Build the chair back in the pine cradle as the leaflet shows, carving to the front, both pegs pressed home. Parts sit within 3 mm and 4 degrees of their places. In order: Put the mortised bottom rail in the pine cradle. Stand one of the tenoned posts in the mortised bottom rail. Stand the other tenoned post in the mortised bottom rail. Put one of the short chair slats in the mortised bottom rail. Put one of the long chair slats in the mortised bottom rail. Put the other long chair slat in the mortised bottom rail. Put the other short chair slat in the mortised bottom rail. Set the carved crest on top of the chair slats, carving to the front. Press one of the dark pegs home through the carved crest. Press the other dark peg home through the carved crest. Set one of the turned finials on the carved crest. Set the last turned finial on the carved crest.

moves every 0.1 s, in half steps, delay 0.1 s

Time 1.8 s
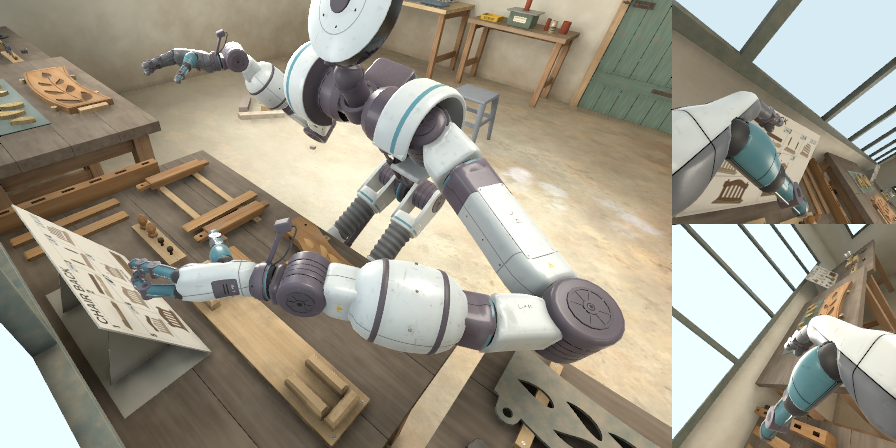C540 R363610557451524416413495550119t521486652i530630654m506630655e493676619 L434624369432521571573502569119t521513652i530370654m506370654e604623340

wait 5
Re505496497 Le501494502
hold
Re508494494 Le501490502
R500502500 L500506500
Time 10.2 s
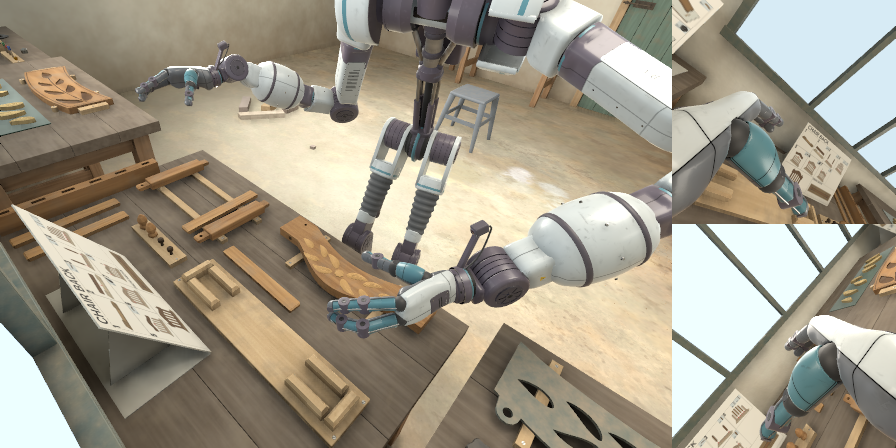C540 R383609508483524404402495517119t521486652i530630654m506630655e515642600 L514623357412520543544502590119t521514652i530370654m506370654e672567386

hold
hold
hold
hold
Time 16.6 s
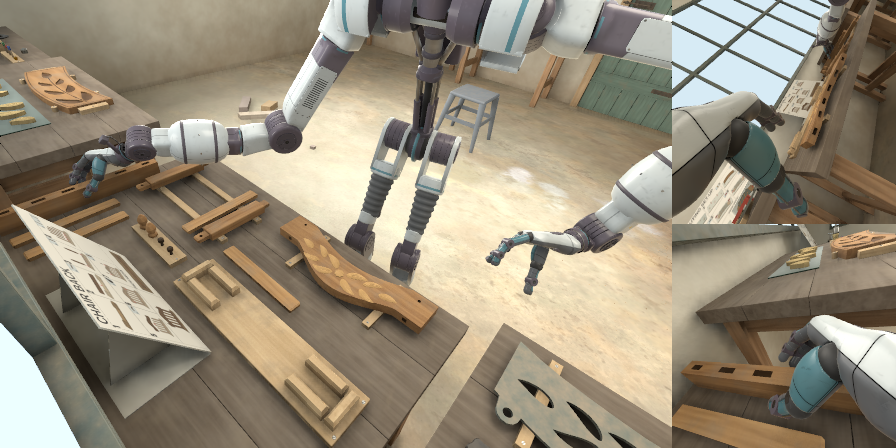C540 R309681488453571447426500567060t522518653i534598655m509598654e463645539 L622667408442564450579559484119t521514652i533371654m509370654e716541429

R500512500
hold
R500500500
Rt500502500i500498500m500498500
Rt500505500i500495500m500495500
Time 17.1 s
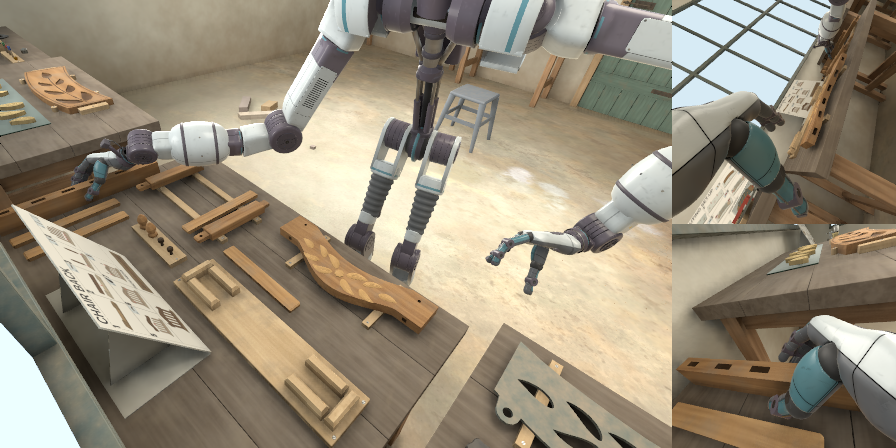C540 R309683488453571447426500567060t522518653i534598655m509598654e463645540 L622667408442564450579559484119t521514652i533371654m509370654e716541429

Ri500495500
Rt500505500i500495500m500495500
Rt500504500i500495500m500495500
Rt500504500i500495500m500495500
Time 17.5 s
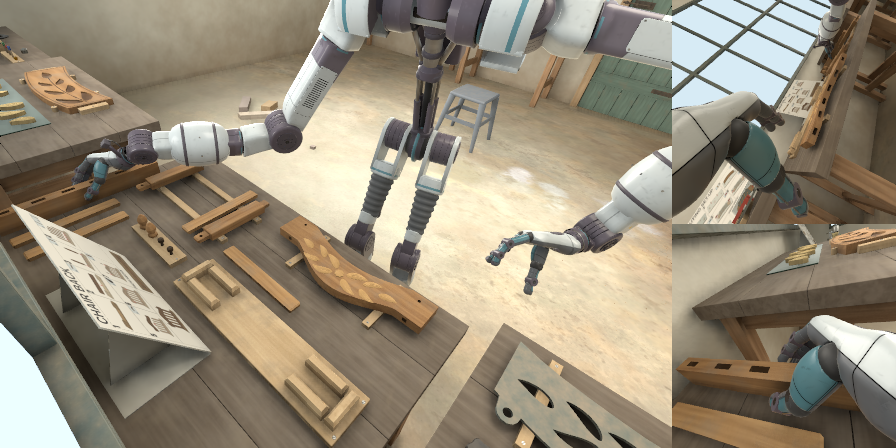C540 R309683488453571447426500567049t522523653i533592655m509593654e463645540 L622667408442564450579559484119t521514652i533371654m509370654e716541429

Rt500504500i500495500m500495500
Rt500504500i500495500m500495500
Rt500504500i500495500m500495500
Rt500505500i500494500m500495500
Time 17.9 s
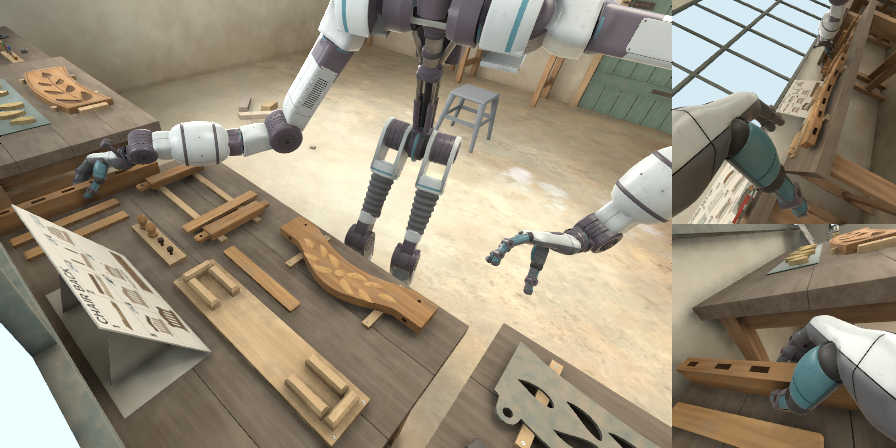C540 R309683488453571447426500567038t522527653i533586655m509586654e463645540 L622667408442564450579559484119t521514652i533371654m509370654e716541429

Rt499505500i500494500m500495500
Rt499505500i500498500m500495500
Rt500506499i500496499m500497499
Rt502521494i499489497m500491496
Rt503534488i498482494m499485493
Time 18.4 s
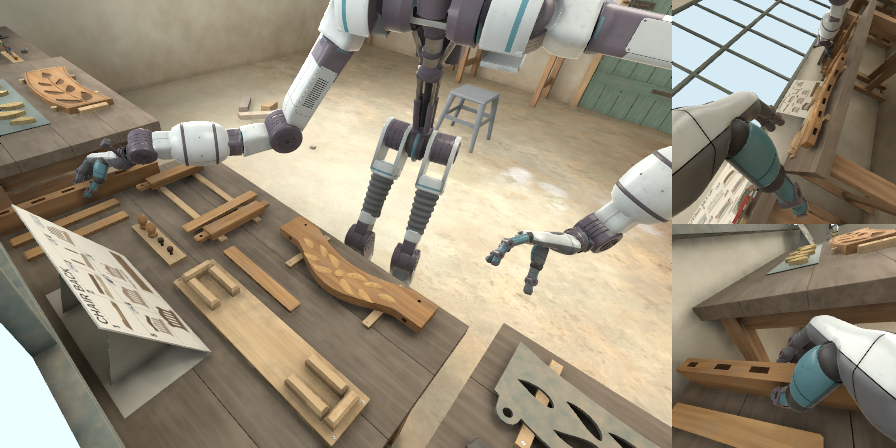C540 R309683488453571447426500567030t522532653i534582655m509582655e463645540 L622667408442564450579559484119t521514652i533371654m509370654e716541429

Rt504538485i497480493m499482492
R500496500t504538486i497478493m499481492
R500486500
R500470500
R500448500i497479493
R500438500
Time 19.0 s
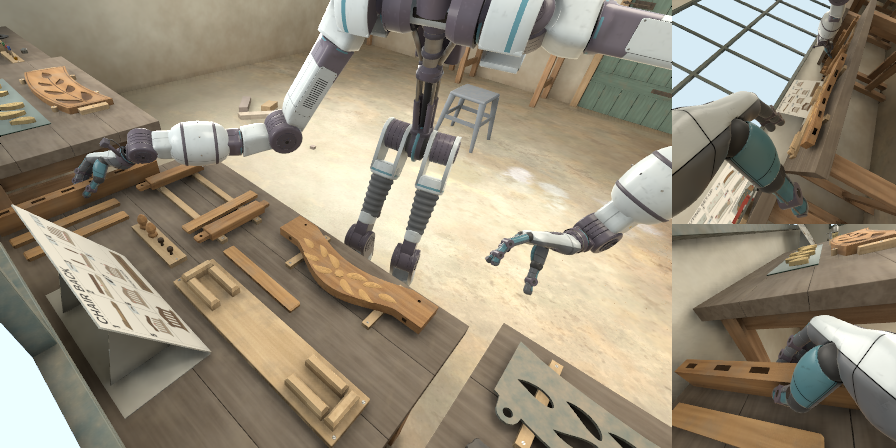C540 R309681488453571448426500567028t521533653i534580655m509581654e463645540 L621667408442564450579559484119t521514652i533371654m509370654e716541429

R503442501 L503502501
R503458501
R501478502t506539485
hold
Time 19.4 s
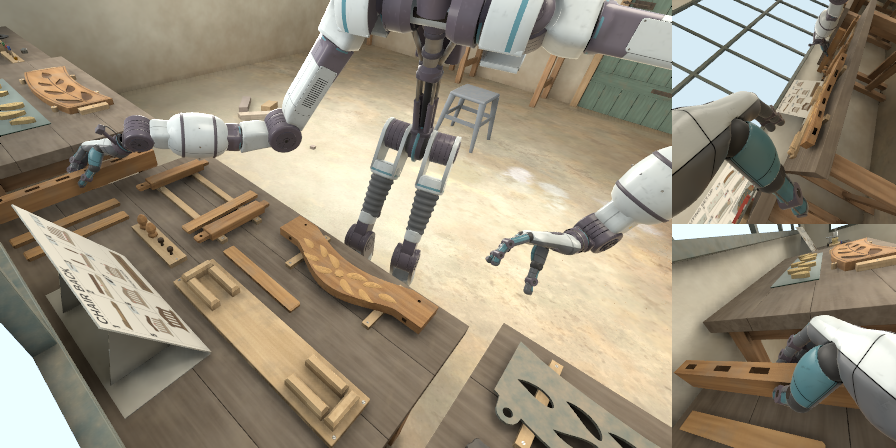C540 R309671488453571448426500567028t520533653i534580655m509581654e462645541 L622667408442564450579559484119t521514652i533371654m509370654e716541429

hold
hold
hold
hold
R505480497500498500500
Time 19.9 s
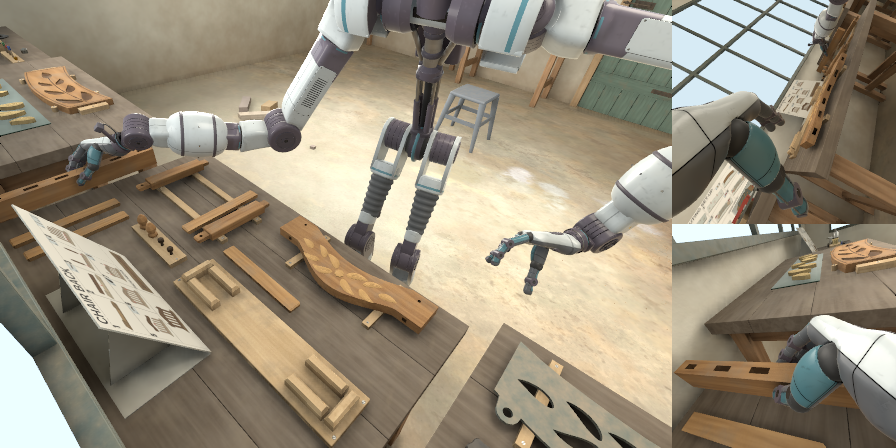C540 R309670488453571447426500567028t520533653i534580655m509582654e462645541 L622667408442564450579559484119t521514652i533371654m509370654e716541429

R513462494500496500500t507539485
R540446487500490500500e517508532
R573446485501484502500e539516552
R600454487499478503500e556520571
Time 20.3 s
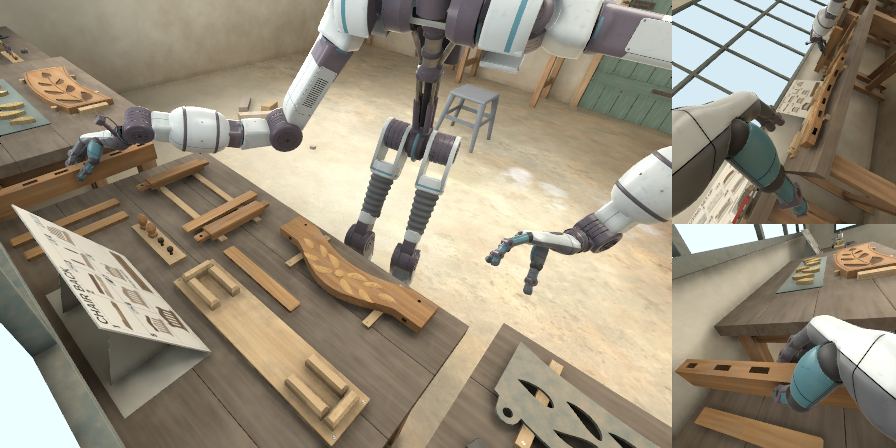C540 R314664486455571446423500564028t521533653i534580655m509581654e463645543 L621667408442564450579559484119t521514652i533371654m509370654e716541429

R609458492498476501500e562518579
R613464494498474501500e562514581
R612464493500474500500e559508580
R612464488500474500500e554502576
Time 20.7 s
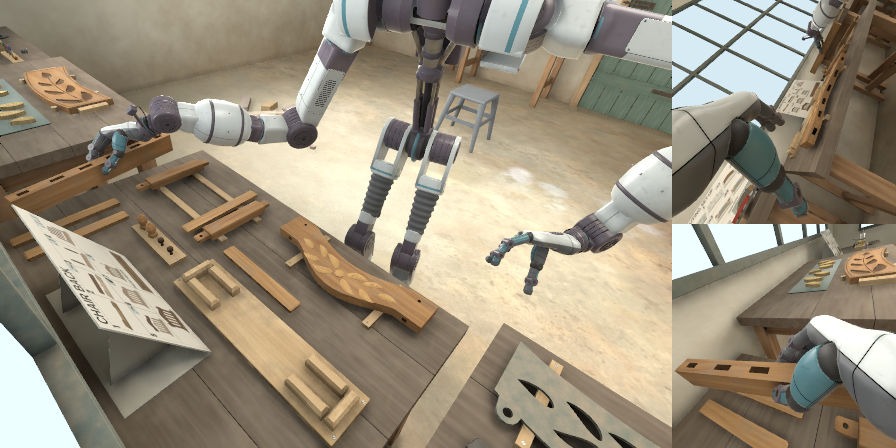C540 R335656484463570439414499551028t521533653i534580655m509581654e475649557 L622667408442564450579559484119t521514652i533371654m509370654e716541429

R611464482498474501500e550498571
R611470473498474501500e547498564
R610474465497474499500e539494557
R606476453499472498500
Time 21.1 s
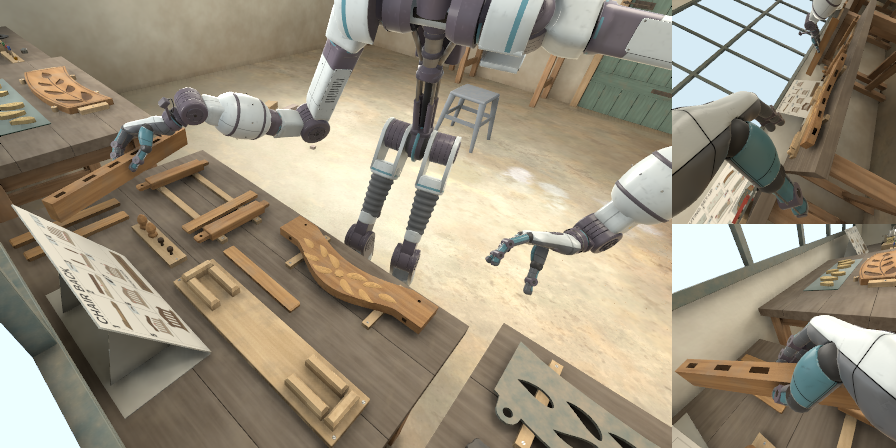C540 R358650480473570434407498536028t521533653i534580655m509581654e486650571 L622667408442564450579559484119t521514652i533371654m509370654e716541429

R600482445500472500500t508539485
R596488436500472500500
R590492430500472500500e511496517
R587496422499472498500e501496511
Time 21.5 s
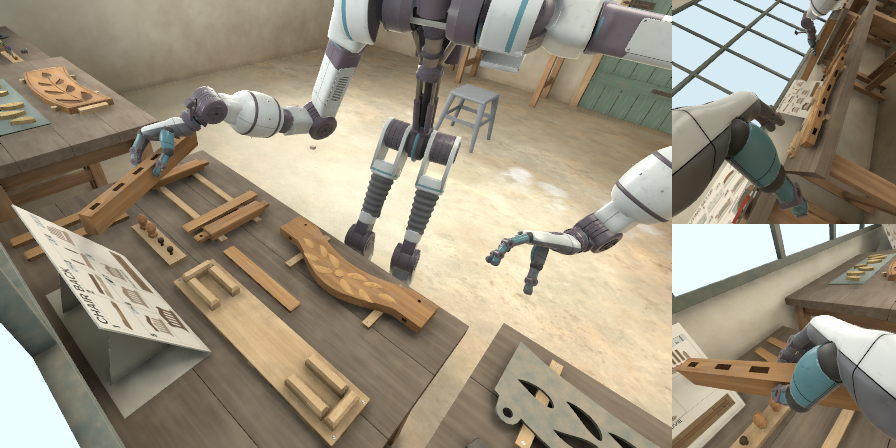C540 R378647469485570430402497519028t522533653i534580655m509581654e492649577 L622667408442564450579559484119t521514652i533371654m509370654e716541429

R582502418499474498500e496498502
R578506413499474498500e491502491
R574508409499474498500e488504484
R571512408499474498500e483504479
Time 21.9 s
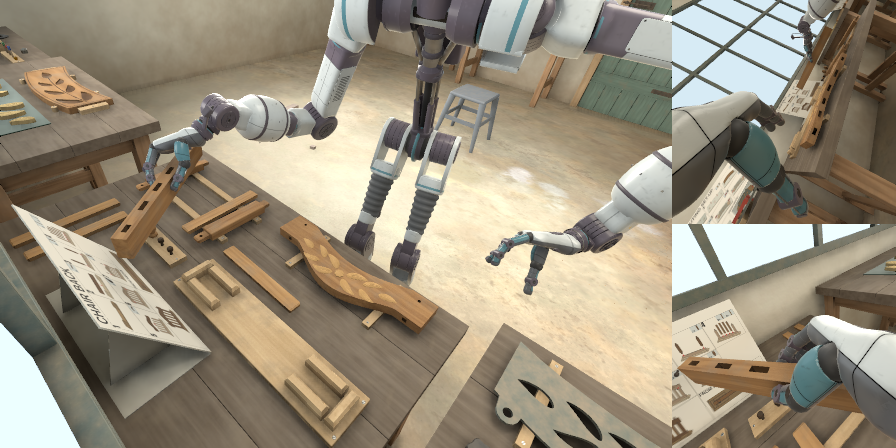C540 R395647452498570429400497501028t523533653i534580655m509581654e492649577 L622667408442564450579559484119t521514652i533371654m509370654e716541429

R569514409500474500500e482504473
R567516408500476500500e481504469
R566518406499476498500
R566518406499474498500
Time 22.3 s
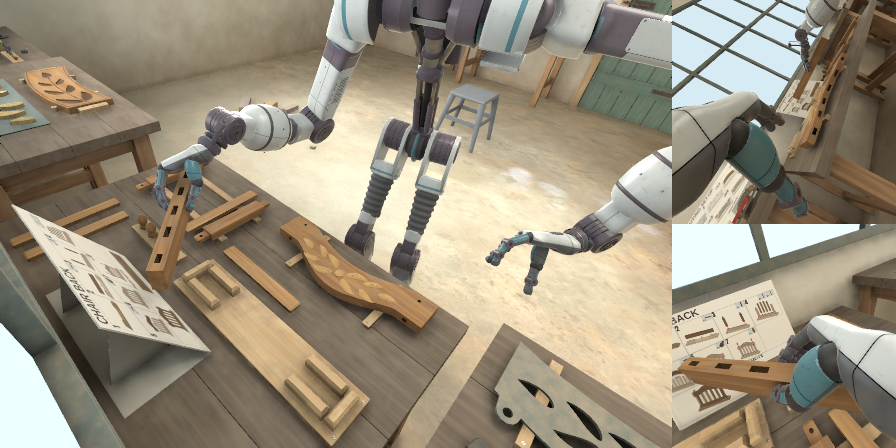C540 R409651433509570430401497484028t523533653i534580655m509581654e489651571 L622667408442564450579559484119t521514652i533371654m509370654e716541429

R568520407499474498500
R567520408499474498500
R566520406499474498500
R567518408501474497500
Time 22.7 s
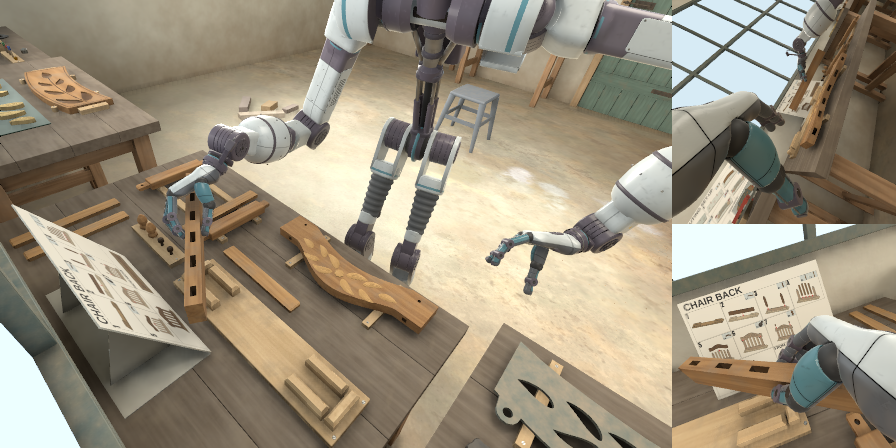C540 R423655415523570433406498467028t523533653i534580655m509581654e485651563 L622667408442564450579559484119t521514652i533371654m509370654e716541429

R568516407501474497500
R571512408501474497500
R574510409499474498500
R576506410501476497500e476498436
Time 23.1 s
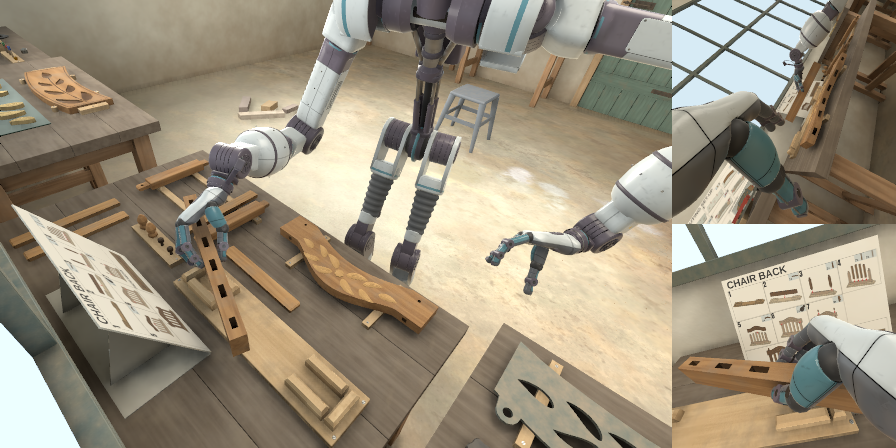C540 R438658396535571439413500450028t523533653i534580655m509581654e480652551 L622667408442564450579559484119t521514652i533371654m509370654e716541429

R577500412501476497500e478496431
R579492415501476497500e480496427
R581490419500476496500
R574500429501478497500
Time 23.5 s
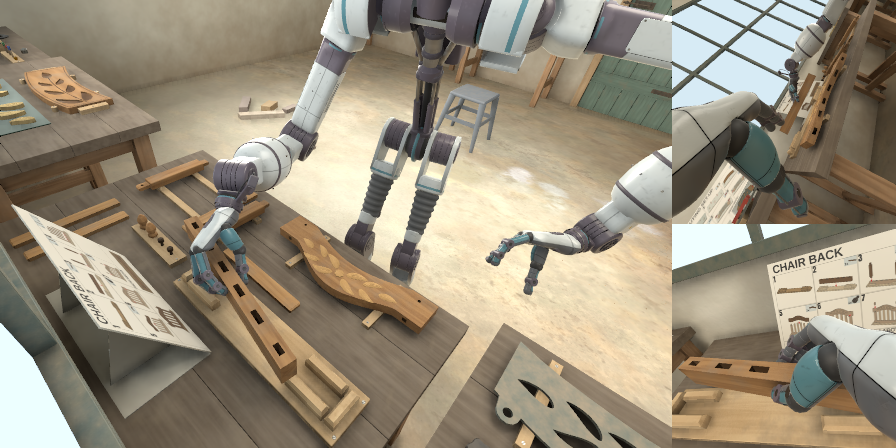C540 R454659379546571446423501436028t523533653i534580655m509581654e476651537 L622667408442564450579559484119t521514652i533371654m509370654e716541429

R563512438499482498500
R544532459499488498500
R529544477499492498500
R511540490
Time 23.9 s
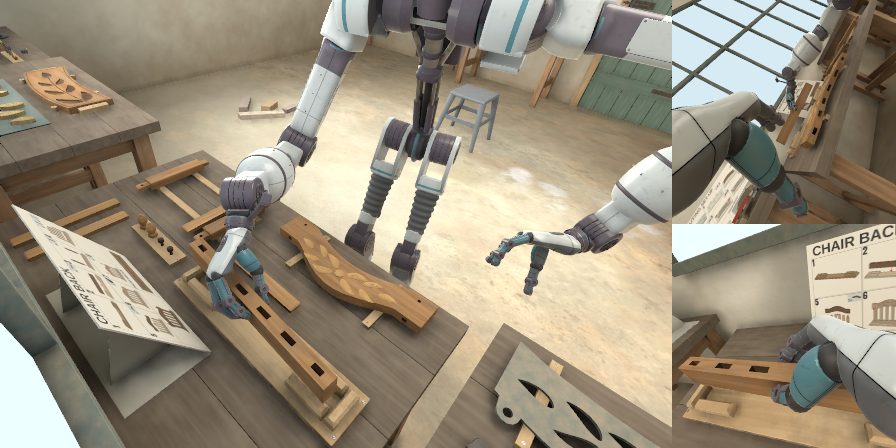C540 R466663369552571452431503428028t523533653i534581655m509581654e475651527 L622668408442564450579559484119t521514652i533371654m509370654e716541429

R505528496
R500512500
hold
hold
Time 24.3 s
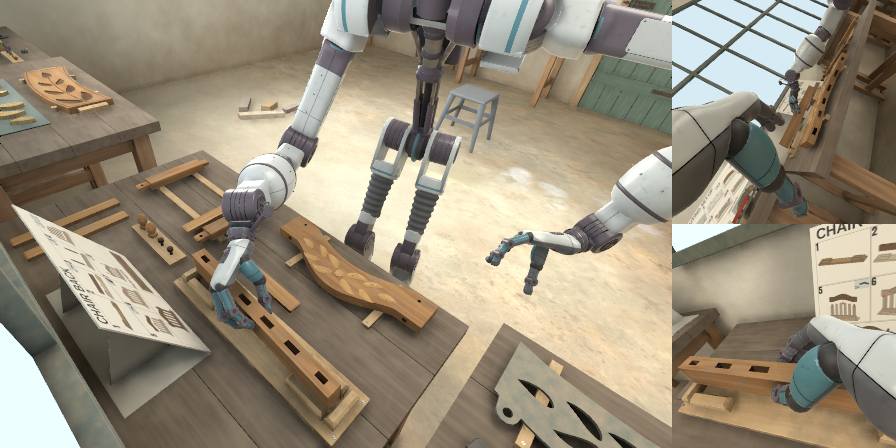C540 R467669368553570452432502427028t523533653i534581655m509581654e477651526 L622667408442564450579559484119t521514652i533371654m509370654e716541429

hold
hold
R501498502499496503500t505539485m499483493
R504500503497494504500
R504502505495492504500
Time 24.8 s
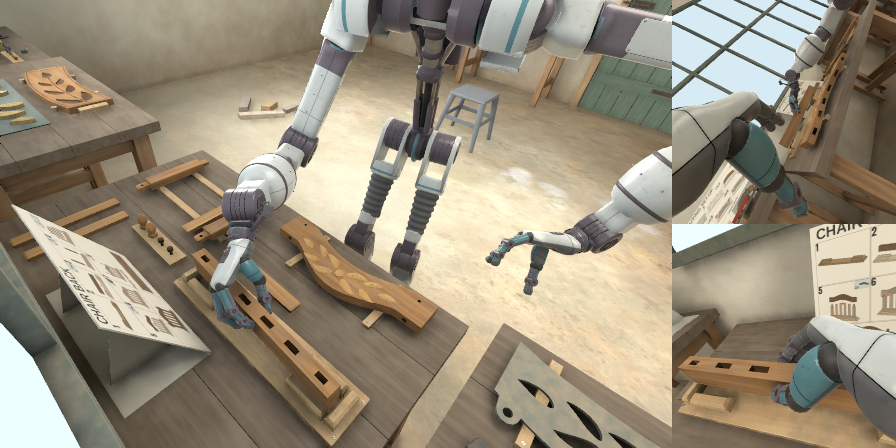C540 R467669368553570453432502427028t523533653i534581655m509581654e476651527 L622667408442564450579559484119t521514652i533371654m509370654e716541429

R503504505497494504500
R500508504
R501512502
R500514500
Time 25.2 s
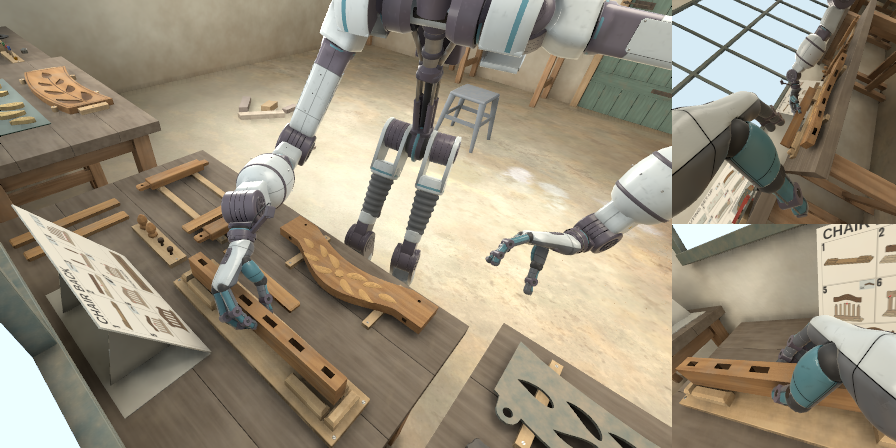C540 R468670369553571454435499424028t522533653i534580655m509581654e475651528 L622667408442564450579559484119t521514652i533371654m509370654e716541429

R500514500
R500520500
R501524502
R501520502
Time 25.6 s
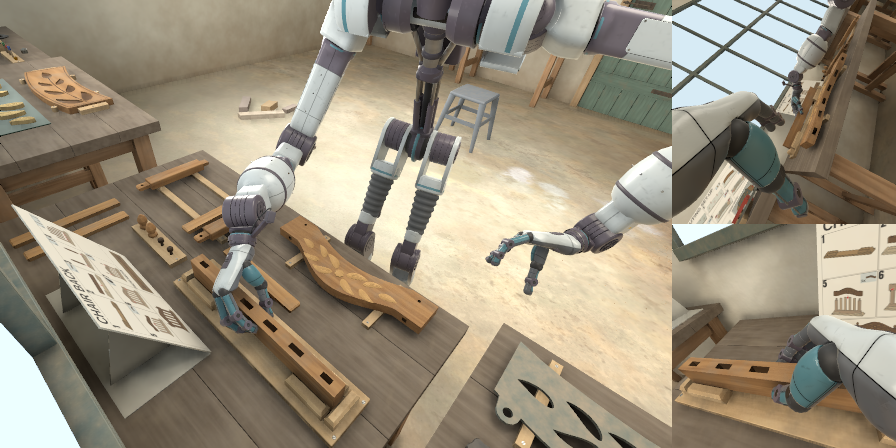C540 R468674368553571454435499424028t522533653i534580655m509581654e475651528 L622667408442564450579559484119t521514652i533371654m509370654e716541429

R499514503
R499508503
hold
hold
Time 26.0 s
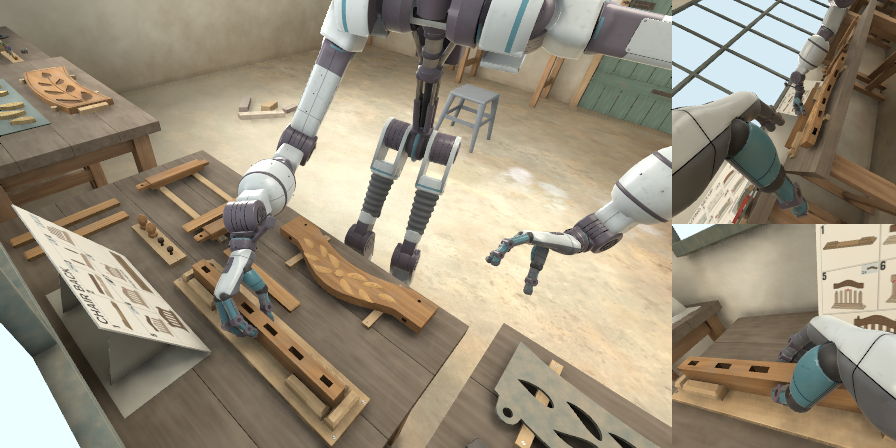C540 R468677368553571453435499424028t523533653i534581655m510581654e476651528 L622667408442564450579559484119t521514652i533371654m509370654e716541429

hold
R501504502t503530490i497484495m499487495
R501502502t501511498i499494499m499495499
R501500502500500500500t500499500i500501500m500501500
hold
Rt500499500
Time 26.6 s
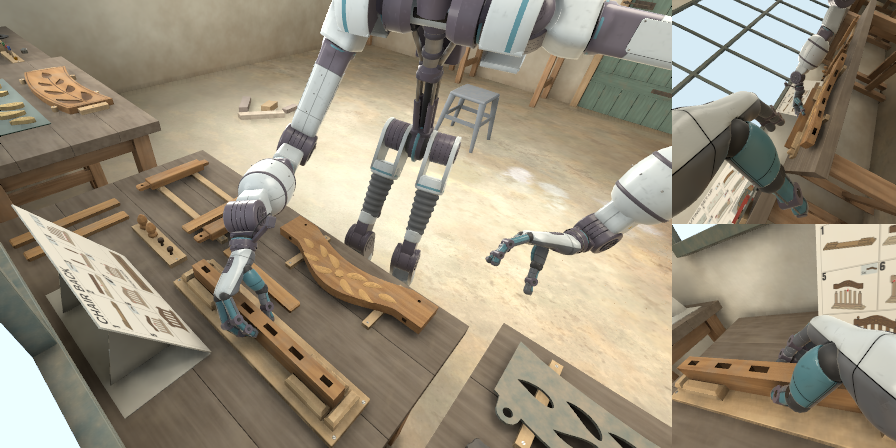C540 R468677369553571453435498424031t523531654i534582655m509582655e476651529 L622668408442564450579559484119t521514652i533371654m509370654e716541429

Ri500500499m500500499
Rt500498500i500502500m500502500
R500496500t499495500i500507500m500506500
R500480500t499493500i499510500m499511500
R501456502500498500500t499500500i499502500m499503500
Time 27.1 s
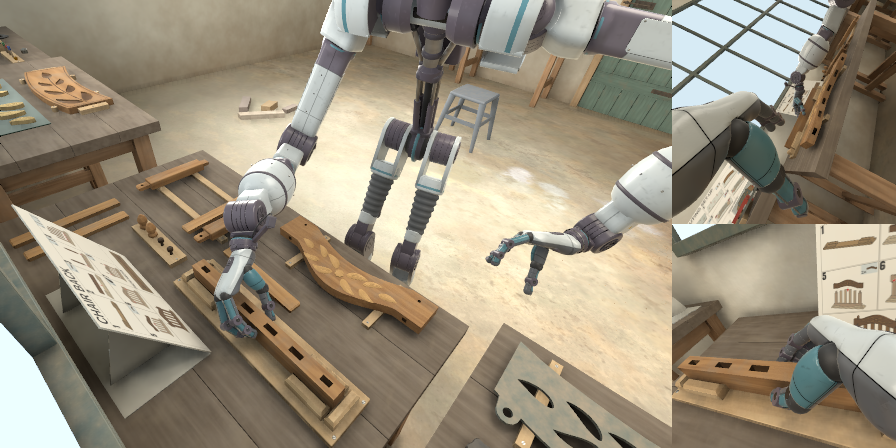C540 R468677369553571453435499424039t523528654i534587655m510587655e476651529 L622667408442564450579559484119t521514652i533371654m509370654e716541429

R496428511499496503500t499500500i500501500m500502500
R493414526498490505500t499497500i500502500m500502500
R481432558499480512500t500492500i500507500m500507500
R473464586500470518500i500507500
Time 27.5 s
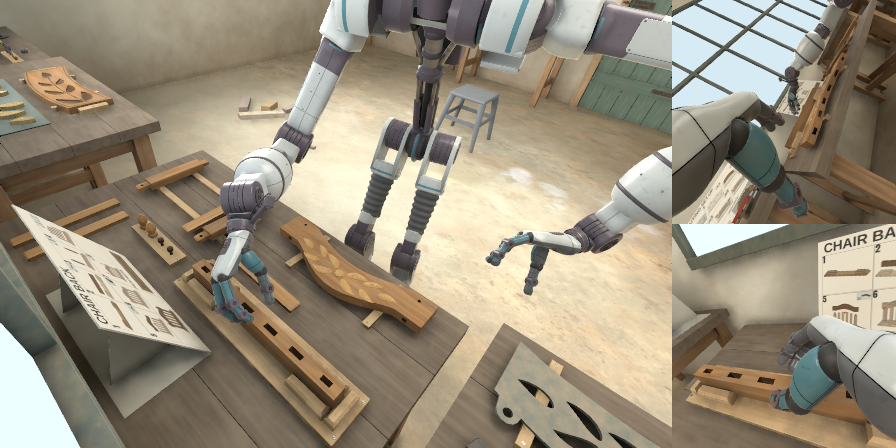C540 R467663372553572455438496421047t521525654i534592655m509592655e472650530 L622667408442564450579559484119t521514652i533371654m509370654e716541429

R467482598501464520500
R467480593500462518500
R468476585498462519500
R470478581499462521500
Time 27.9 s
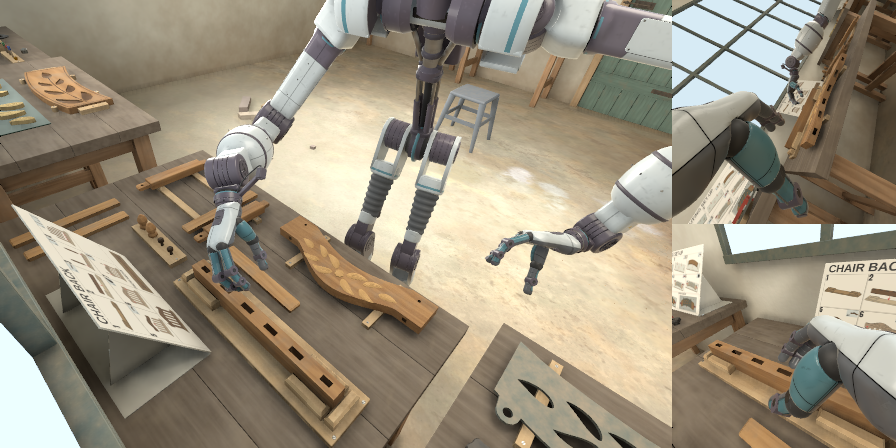C540 R461659392551579467459489409058t522519654i534597655m509597655e454640546 L622667408442564450579559484119t521514652i533371654m509370654e716541429

R471484578501462520500
R471488578501462520500
R471494578501462520500
R471500578501462520500
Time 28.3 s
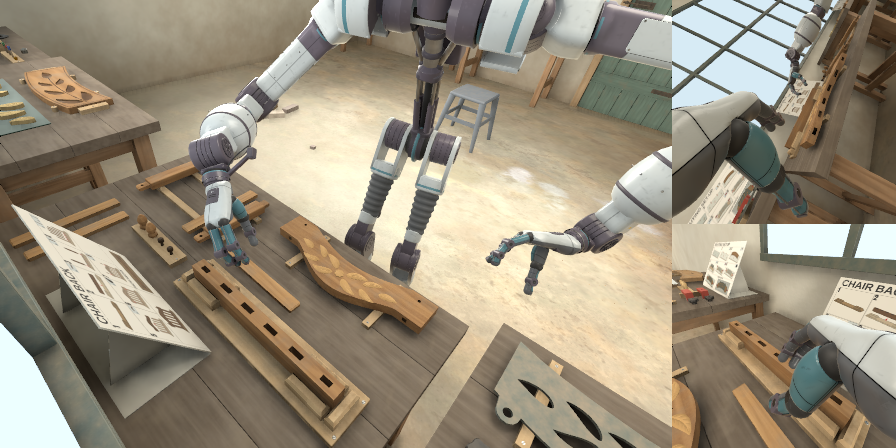C540 R455656408545587479485484402058t522519654i534597655m509597655e439627558 L622667408442564450579559484119t521514652i533371654m509370654e716541429

R471508578501462520500
R471514578499462521500
R471518578499462521500
R472522580501462520500
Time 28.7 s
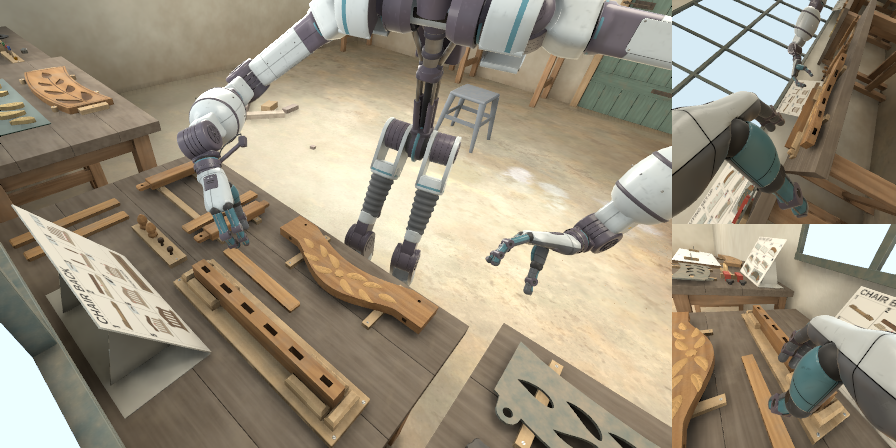C540 R449658424536593488513483402058t522519654i534597655m509597655e430615568 L622667408442564450579559484119t521514652i533371654m509370654e716541429

R472522580501462520500
R472522580501464520500
R472516580502464521500
R473510582502462521500
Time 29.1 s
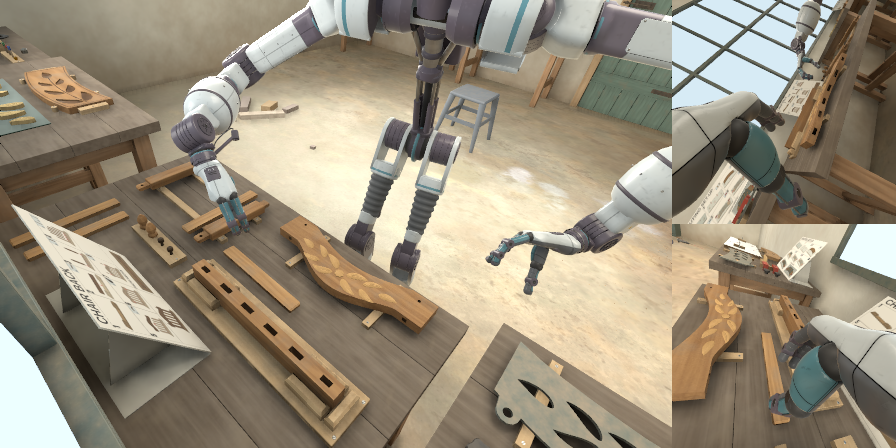C540 R443663440524597495539486409058t522519654i534597655m509597655e426606576 L622667408442564450579559484119t521514652i533371654m509370654e716541429

R472500580500462522500
R472494580501462520500
R475490577501464520500
R477498571501466520500
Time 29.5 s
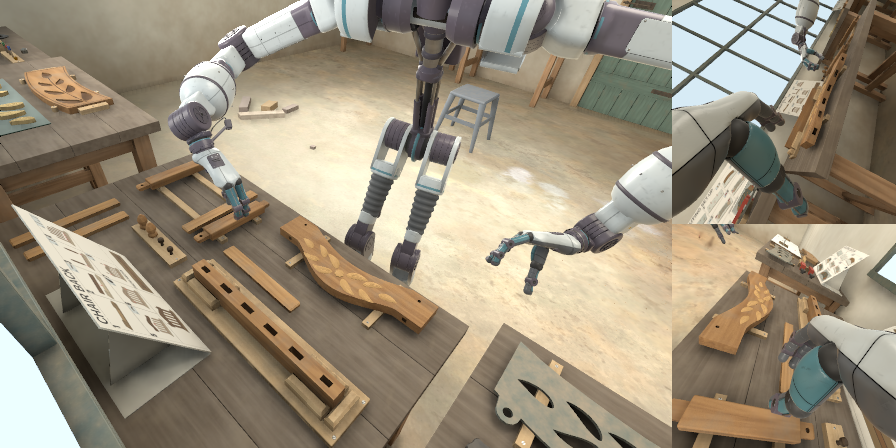C540 R437663456510599499562493422058t522519654i534597655m509597655e422594584 L622667408442564450579559484119t521514652i533371654m509370654e716541429

R483522553501474515500
R488546535503484510500
R494550516502492504500
R496534506
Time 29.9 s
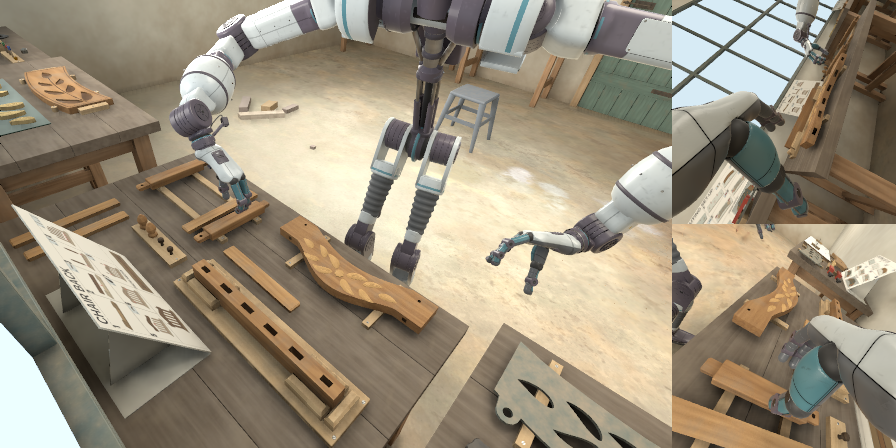C540 R434668466501600500574500433058t522519654i534597655m509597655e421586589 L622667408442564450579559484119t521514652i533371654m509370654e716541429

R498516501
hold
R500500500
hold
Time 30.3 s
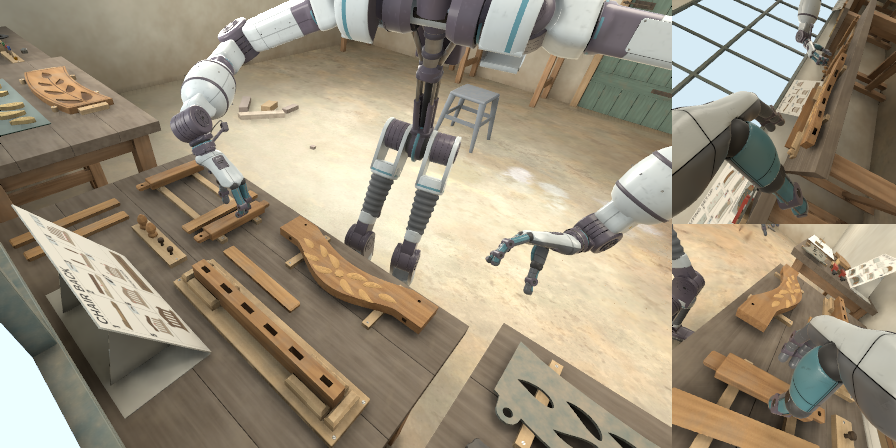C540 R433671466500600500575500434058t522519654i534597655m509597655e422589589 L622667408442564450579559484119t521514652i533371654m509370654e716541429

hold
R498516501t500501500i500499500m500499500
R497532504
R498542505
R499538503
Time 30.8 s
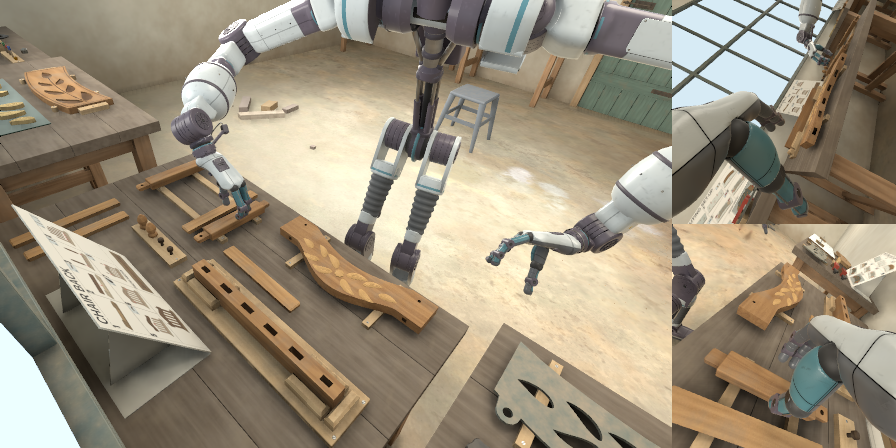C540 R433674467500600500575500434057t522520654i534597655m509596655e423591589 L622667408442564450579559484119t521514652i533371654m509370654e716541429

R499538503
R500536500
R500530500
R500522500
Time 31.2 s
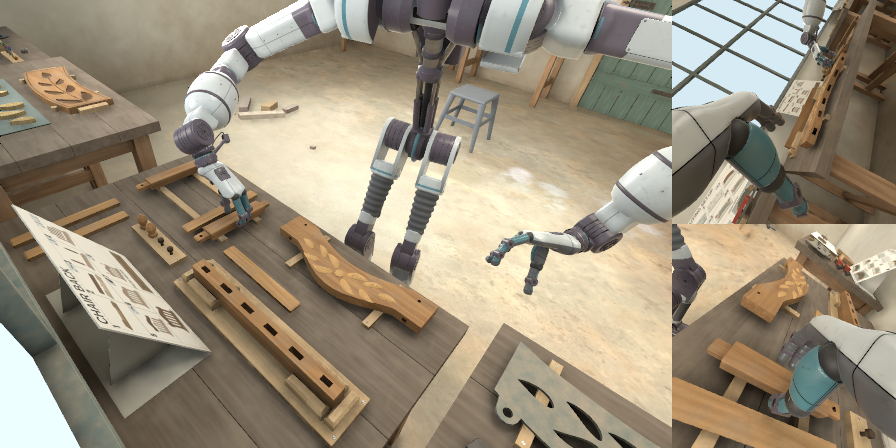C540 R433682467501600500575499434056t522520654i534596655m509596655e425595588 L622667408442564450579559484119t521514652i533371654m509370654e716541429

R500512500
R501506502
hold
Rt500502500i500497500m500498500
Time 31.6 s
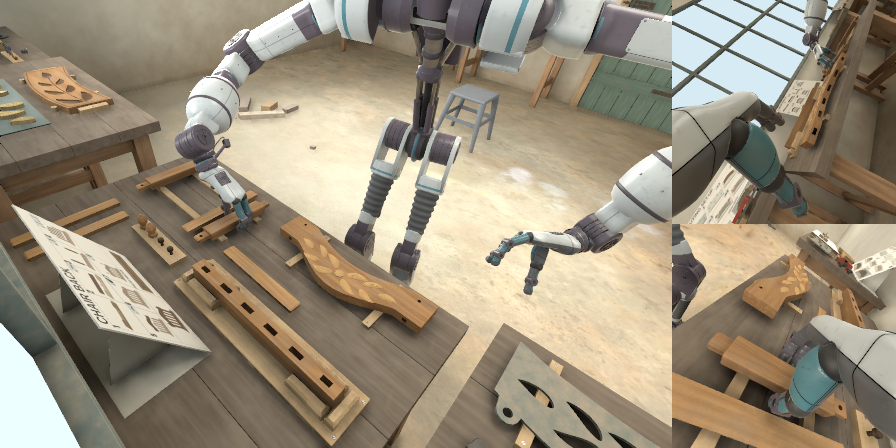C540 R433685467501600500575500434056t522520654i534596655m509596655e426597587 L622667408442564450579559484119t521514652i533371654m509370654e716541429

Rt500505500i500494500m500495500
Rm500495500
Rt499505500i500494500m500495500
Rt499504500i500493500m500495500
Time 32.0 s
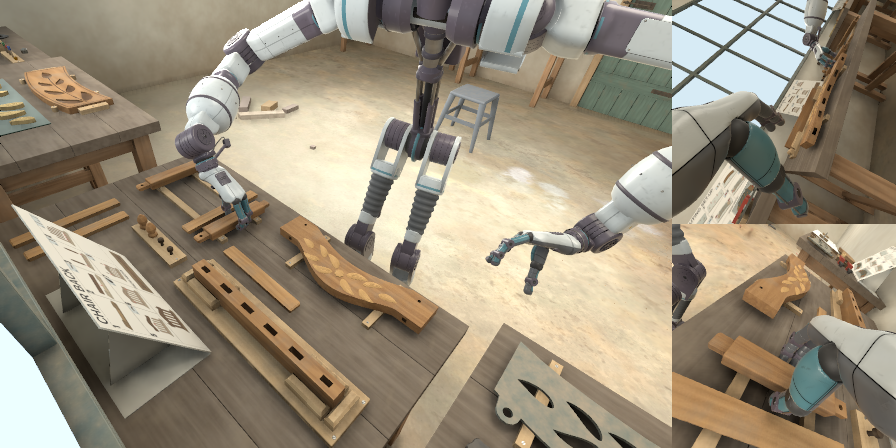C540 R433685467500600500575500434048t522524654i534591655m509592655e426597587 L622667408442564450579559484119t521514652i533371654m509370654e716541429

Rt500505500i500493500m500495500
Rt500505500i500499500m500495500
Rt501508499i499495499m500497499
Rt502523495i498488497m500491497
Rt504536488i498480494m499484493
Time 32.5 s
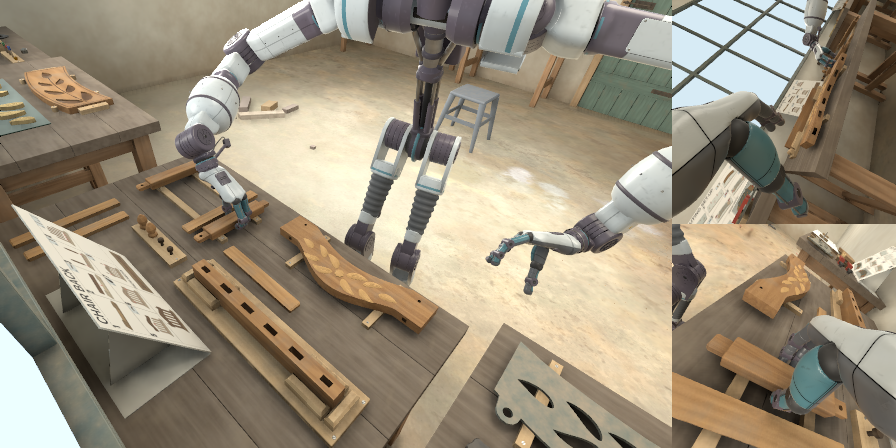C540 R433685467500600500575500434040t521527654i534587655m509587655e426597587 L622667408442564450579559484119t521514652i533371654m509370654e716541429

R500498500t504540486i498479493m499482493
R500486500t504540486i498477493m499481493
R499470498
R499452498
R502444499
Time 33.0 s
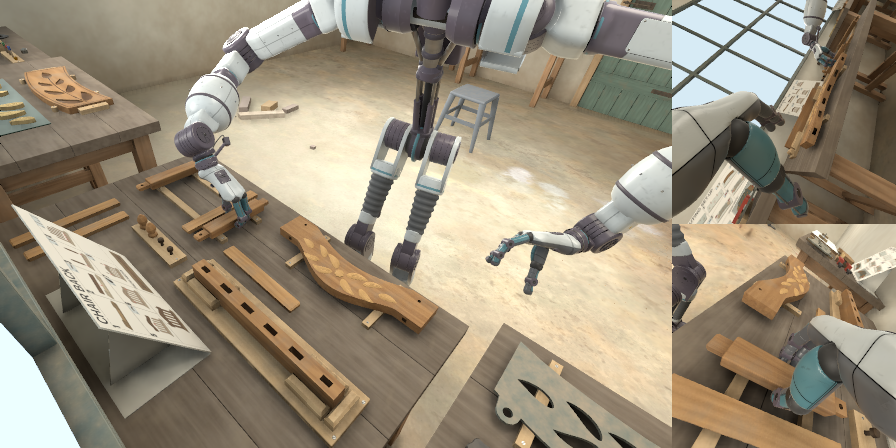C540 R433682467500600500575500434038t521529653i534586655m509587654e425595588 L622667408442564450579559484119t521514652i533371654m509370654e716541429

R500450500
R502466499
R500482500
hold
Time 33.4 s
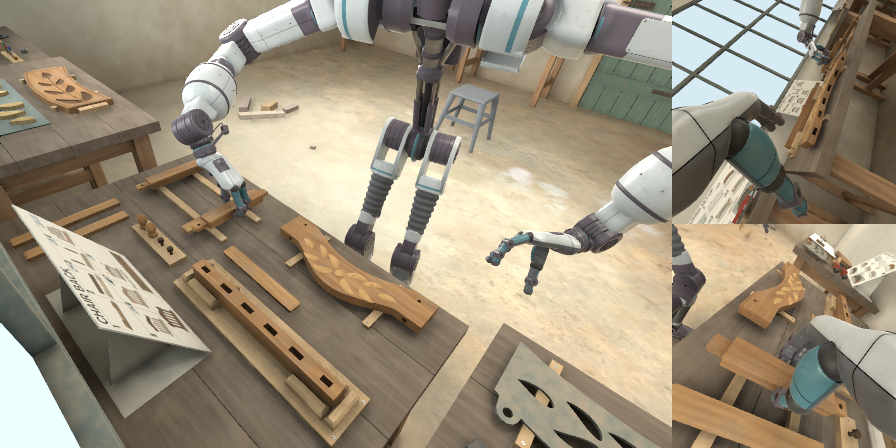C540 R433673467500600500575500434038t521529653i534586655m509587654e422590589 L622667408442564450579559484119t521514652i533371654m509370654e716541429

hold
hold
R500480496498500501500
R500464491495500504500
R501458475486500513500
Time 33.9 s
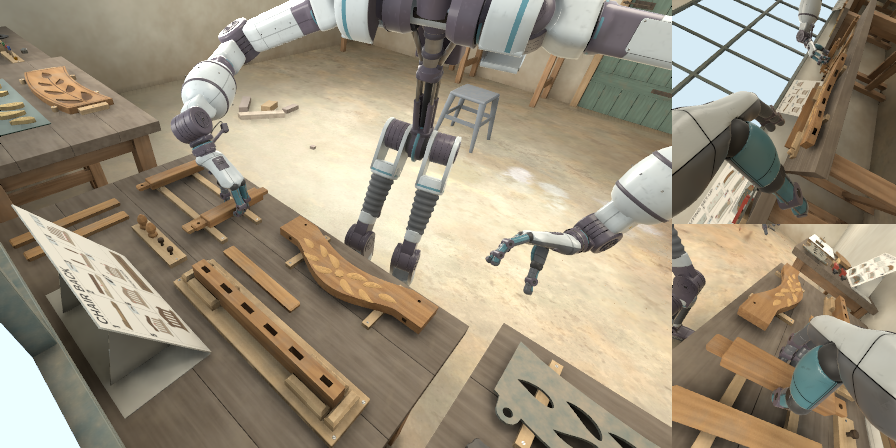C540 R433672467500600500575499434038t521529653i534586655m509587654e422589589 L622667408442564450579559484119t521514652i533371654m509370654e716541429

R506470462478500519500
R505476451471500523500
R504480449467498525500
R505484451468498526500
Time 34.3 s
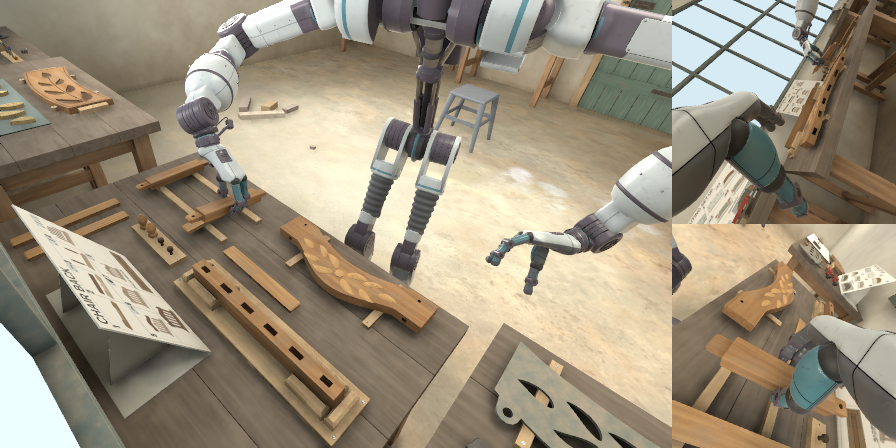C540 R433665459489598487575500433038t521529653i534586655m509587654e422586591 L622667408442564450579559484119t521514652i533371654m509370654e716541429

R507484450467500527500
R504480449467500527500
R507480450466500525500
R507478450466500525500
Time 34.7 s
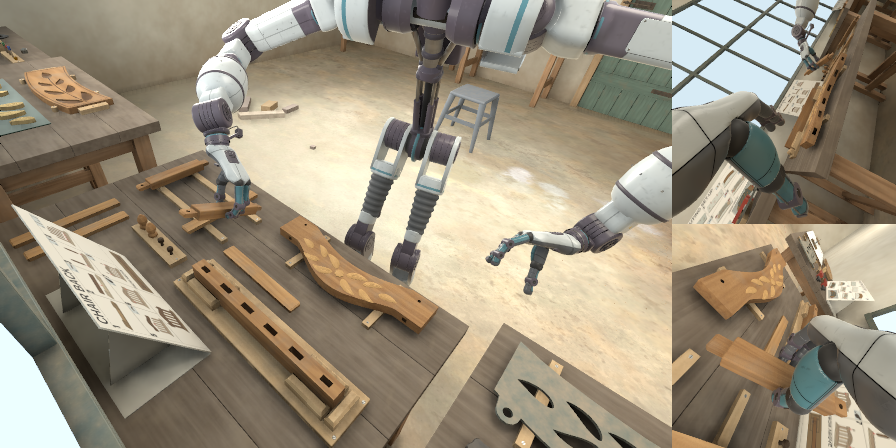C540 R433661448472590466575498434038t521529653i534586655m509587654e425590593 L622667408442564450579559484119t521514652i533371654m509370654e716541429

R510476451467500527500
R508474452467500527500t506540486
R506474453468500526500
R502474450468502526500
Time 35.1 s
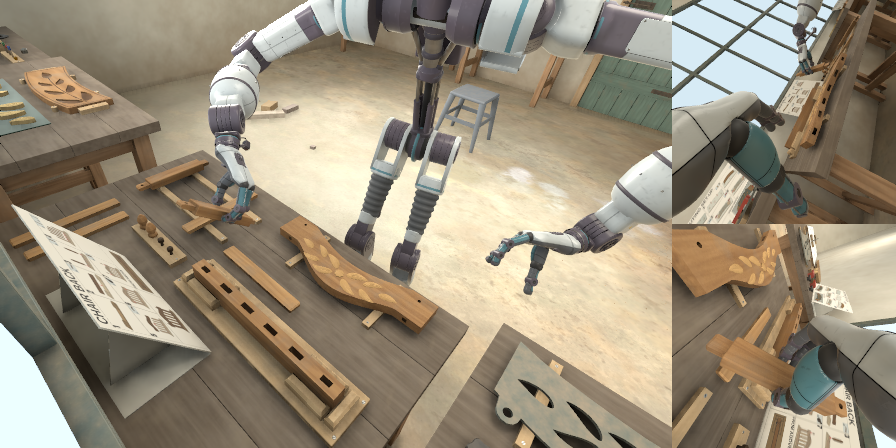C540 R434656438457574447575497434038t521529653i535586655m509587654e432601594 L622667408442564450579559484119t521514652i533371654m509370654e716541429

R501474446467502529500
R497474444467502529500
R495476444467502529500e559574476
R496476446469502528500e559572471
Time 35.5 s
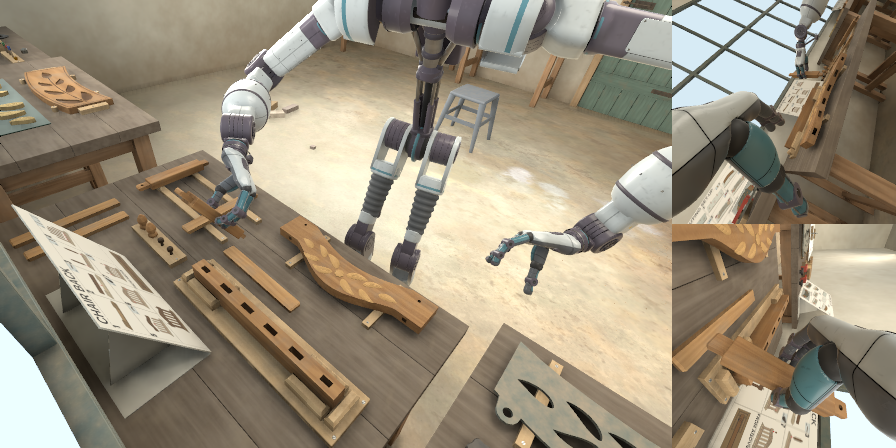C540 R434649426445551434575497434038t522529653i535586655m509587654e442615591 L622667408442564450579559484119t521514652i533371654m509370654e716541429

R502476448469502528500e559566471
R509470458469502528500e562560477
R517466467469502528500
R519468475473502526500
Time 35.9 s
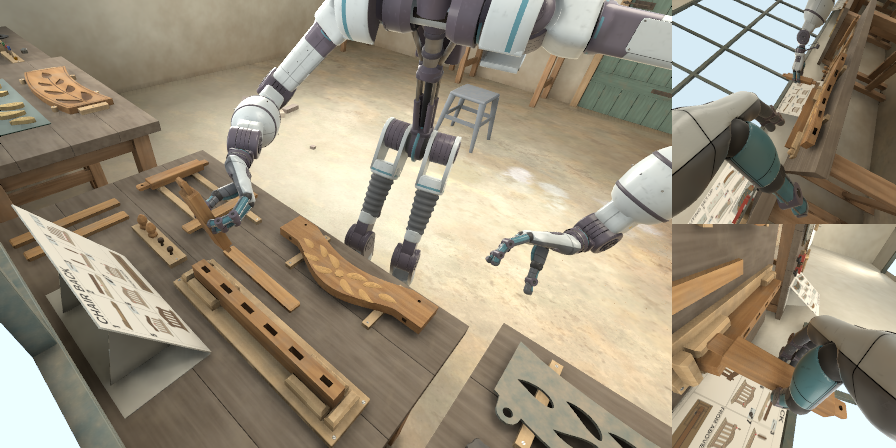C540 R433643416437525427575497434038t522529653i535586655m509587654e454628586 L622667408442564450579559484119t521514652i533371654m509370654e716541429

R514470473476502523500
R494490465483502515500
R475508459491502509500
R472516465
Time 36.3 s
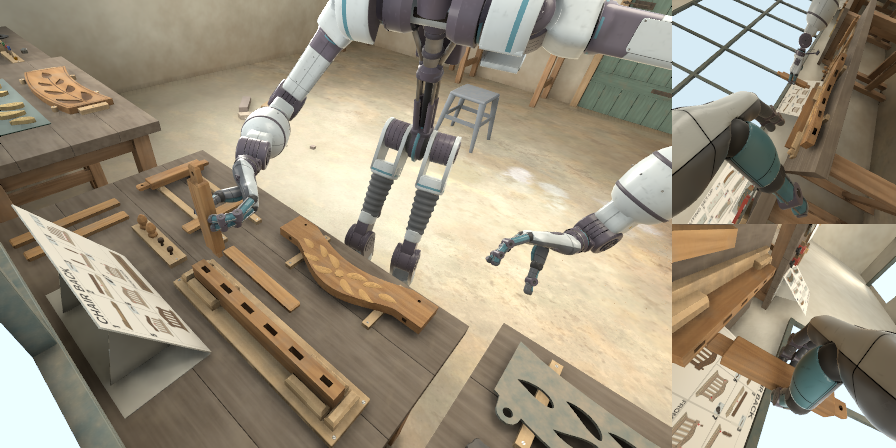C540 R435636410434503425575497434038t522529653i535586655m509587654e462636581 L622667408442564450579559484119t521514652i533371654m509370654e716541429

R480512476498500501500
R491506491
hold
hold
